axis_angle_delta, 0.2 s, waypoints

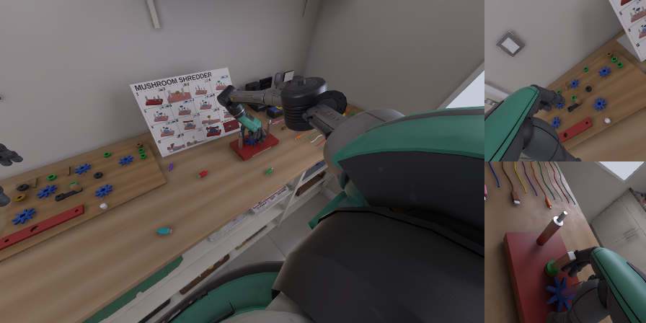R 513 -443 51, 0 1 -100, -75 -66 -1, 63, tips 15 8 124, 23 87 125, 6 86 125, -10 40 66, -21 39 59. L 486 189 279, 0 0 -100, -100 0 0, 96, tips 15 12 123, 21 -106 124, 4 -106 125, -13 -107 122, -28 -104 102. Base. Head -37 46. Camera 79 -49 529, 53 -42 -74, -60 -80 2

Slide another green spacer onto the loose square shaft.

right position: 0.0 0.0 2.5; gripper: 6.3; thumb: 0.0 -0.1 0.0; index: 0.0 -0.1 0.0; middle: 0.0 0.0 0.0; ring: 0.0 0.0 0.0; little: 0.0 0.0 0.0
left position: 0.0 0.0 0.0
base: 0.0 0.0 0.0
head: -0.1 -0.1
